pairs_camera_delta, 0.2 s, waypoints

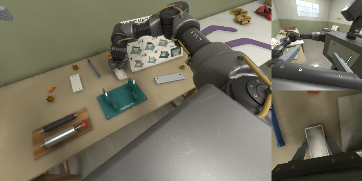R -121 -142 800, -18 31 94, 86 -41 30, 67. L -227 -77 176, 98 6 18, 3 89 -45, 110. Base. Camera 1391, 0 -58 -81

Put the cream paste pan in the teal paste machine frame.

R: position x=+0 y=+1 z=+1 rotation rx=+0.2 ry=-0.2 rz=+0.2 grip=-40 | L: position x=+0 y=+0 z=+0 | base forward=+0 left=+0 turn_left=+0.0
